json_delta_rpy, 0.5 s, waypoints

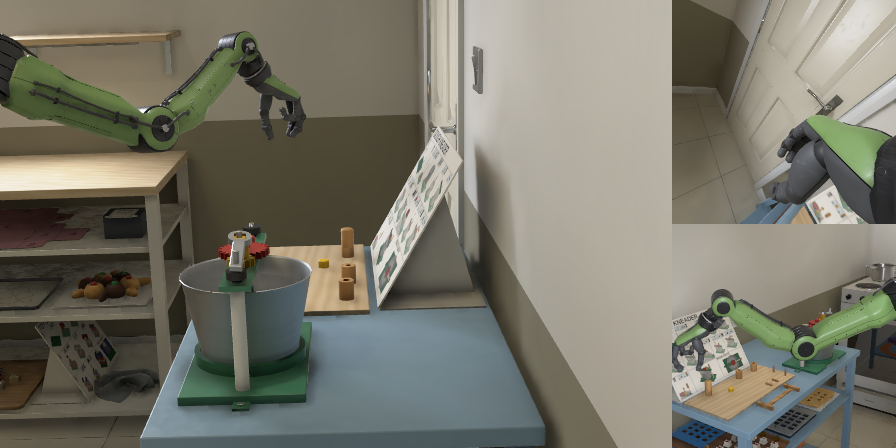R 713 -317 242, 0 0 -100, 92 -39 0, 38, tips 15 20 124, 24 73 125, 6 73 125, -10 40 66. Base. Camera -1047 -1663 571, 80 55 -24, 56 -83 -3

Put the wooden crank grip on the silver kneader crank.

{"arm": {"position": {"x": -68.6, "y": -180.3, "z": -4.2}, "rotation": {"roll": 0.0, "pitch": 0.1, "yaw": -28.2}, "grip": 0.40, "thumb": {"thumb_x": 0.0, "thumb_y": -0.3, "thumb_z": 0.1}, "index": {"index_x": 0.0, "index_y": -0.1, "index_z": -0.5}, "middle": {"middle_x": 0.0, "middle_y": -0.6, "middle_z": -0.4}, "ring": {"ring_x": 0.0, "ring_y": 0.1, "ring_z": 0.0}}, "base": {"forward": -0.1, "left": 0.0, "turn_left": 0.0}}
